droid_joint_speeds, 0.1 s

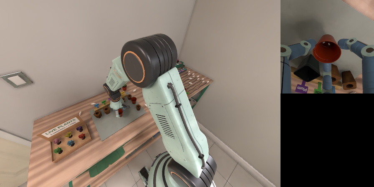R joints -10 24 109 -2 39 -78, 448 84 933, 0 0 -100, 1 100 0, 45, tips 0 -31 146, 26 15 146, -27 15 146. Torso joints 283. Base. Head -33 46. Camera 40 166 1534, 58 -38 -72, -55 -84 0

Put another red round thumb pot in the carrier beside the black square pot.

[0.24, -0.37, 0.06, 0.05, 0.31, 0.03, 0.78, 0.000, 0.000, 0.000, 0.000, 0.000, 0.000, 0.000, 0.000, 0.000, 0.000, 0.000, 0.000, 0.00, 0.00, 0.00]
